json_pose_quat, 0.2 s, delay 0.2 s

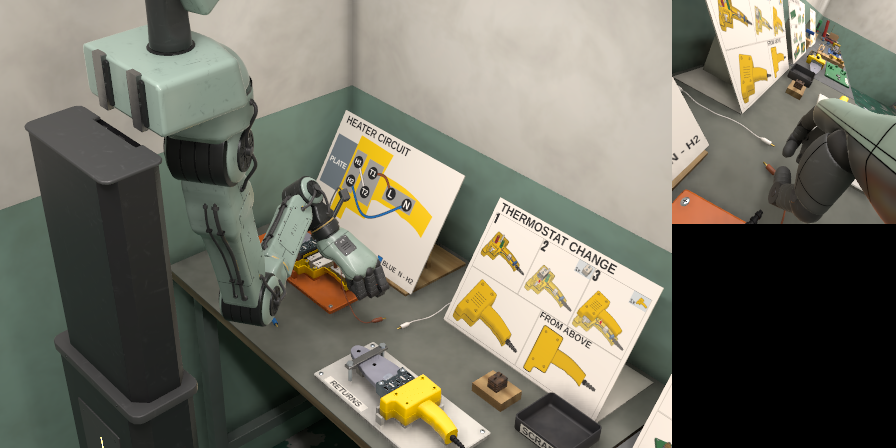R 540 115 72, 22 -7 -97, -2 -100 7, 6, tips 22 38 129, 24 74 131, 8 52 90, -14 48 80. Camera -674 -1139 1396, 56 62 -55, 74 -67 -1
{"arm": {"position": [0.540, 0.115, 0.072], "rotation": [0.034, 0.993, -0.009, 0.109], "gripper": 0.006, "thumb": [0.022, 0.038, 0.129], "index": [0.024, 0.074, 0.131], "middle": [0.008, 0.052, 0.090], "ring": [-0.014, 0.048, 0.080]}}

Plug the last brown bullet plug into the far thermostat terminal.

{"arm": {"position": [0.522, 0.103, 0.043], "rotation": [0.012, 0.978, -0.129, 0.162], "ring": [-0.014, 0.049, 0.079]}}
